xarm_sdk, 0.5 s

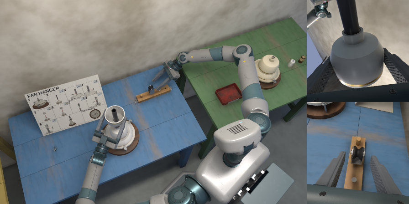R 705 -236 119, 24 66 -71, 94 -35 0, 56. L 632 137 300, 39 -85 34, 91 42 0, 102. Base. Camera 31 469 1655, 34 -34 -88, -69 -72 2
right.set_servo_cartesian([704.7, -235.6, 118.9, -179.7, -45.1, 69.5])
right.set_gripper_position(375)
left.set_servo_cartesian([632.1, 137.2, 300.2, 0.4, 69.8, -65.0])
left.set_gripper_position(675)
base.move(0.0, 0.0, 0.0)

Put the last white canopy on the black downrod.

right.set_servo_cartesian([704.7, -235.6, 118.7, -179.7, -45.0, 69.5])
left.set_servo_cartesian([631.9, 137.0, 244.8, 0.4, 69.9, -65.0])
left.set_gripper_position(608)
base.move(0.0, -0.1, 0.0)
